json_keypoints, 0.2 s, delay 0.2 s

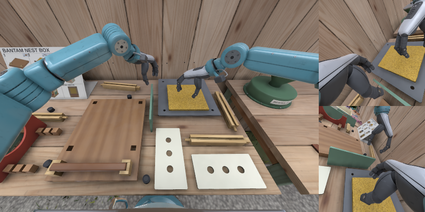R 544 -129 159, -6 10 -99, 62 78 4, 59, tips 15 10 124, 24 84 125, 7 84 125. L 601 40 199, -2 -15 -99, -90 44 -5, 60, tips 15 -9 124, 24 -84 125, 7 -84 125. Base. Head 0 48. Camera 153 0 494, 67 0 -74, 0 -100 0
{"right": {"points": [551.3, -140.4, 278.2, 519.8, -159.8, 157.4, 569.1, -97.7, 160.6], "thumb": [15.3, 10.0, 124.3], "index": [24.1, 84.4, 125.3], "middle": [6.6, 84.3, 125.0]}, "left": {"points": [604.1, 58.1, 317.6, 565.8, 57.4, 197.2, 637.0, 22.4, 200.9], "thumb": [15.1, -9.3, 124.3], "index": [24.0, -83.8, 125.3], "middle": [6.8, -83.8, 124.8]}, "base": [0.0, 0.0, 0.000], "head": [0.001, 0.838]}

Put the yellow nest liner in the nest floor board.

{"right": {"points": [580.3, -194.4, 262.2, 541.5, -200.5, 142.0, 607.3, -155.5, 145.0], "thumb": [15.5, 9.9, 124.5], "index": [24.1, 83.9, 125.3], "middle": [6.6, 84.4, 125.0]}, "left": {"points": [627.4, 24.6, 285.5, 586.6, 7.0, 167.1, 665.5, -5.6, 168.7], "thumb": [15.2, -9.1, 124.3], "index": [24.0, -84.0, 125.3], "middle": [6.8, -83.9, 124.8]}, "base": [0.0, 0.2, 0.000]}
